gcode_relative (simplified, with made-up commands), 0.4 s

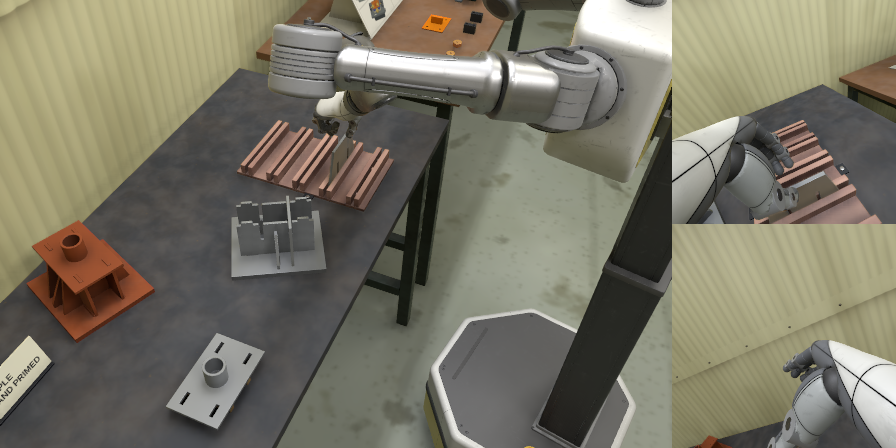R 655 -33 503, 13 88 -46, 99 -10 10, 104, tips 9 -10 133, 25 112 135, 7 113 135, -11 113 131. L 563 138 139, 6 -29 -96, -98 -20 0, 25, tips 15 -30 134, 26 -71 135, 7 -71 135, -11 -43 71. Camera -120 1122 1037, 41 -58 -71, -82 -58 0

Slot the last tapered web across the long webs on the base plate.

T2 G91 G1 X0.9 Y-6.0 Z-32.4 A0.0 B0.0 C0.0 S12.1
T2 M100 (thumb) 0.9 -5.9 0.0
T2 M100 (index) 0.1 7.0 0.1
T2 M100 (middle) 0.0 6.9 0.1
